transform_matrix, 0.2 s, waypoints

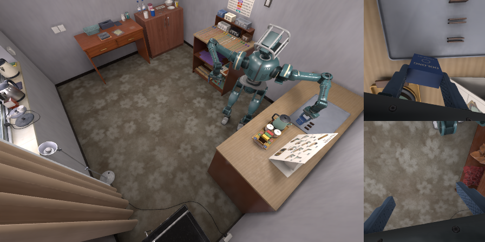R 325 -342 204, 0 0 -100, 0 100 0, 110. L 265 544 121, 0 -1 -100, 63 78 -1, 55. Base. Camera 1489 2 1298, -45 -30 -84, -52 86 -3
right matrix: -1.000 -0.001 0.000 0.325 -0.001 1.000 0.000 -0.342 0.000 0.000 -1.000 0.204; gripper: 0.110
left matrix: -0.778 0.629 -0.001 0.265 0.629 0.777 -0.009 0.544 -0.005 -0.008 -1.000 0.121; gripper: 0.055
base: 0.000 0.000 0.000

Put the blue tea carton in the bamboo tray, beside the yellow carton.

right matrix: -1.000 -0.001 0.000 0.325 -0.001 1.000 0.001 -0.342 0.000 0.001 -1.000 0.204
left matrix: -0.780 0.625 0.002 0.366 0.625 0.780 -0.007 0.531 -0.006 -0.004 -1.000 0.141; gripper: 0.050
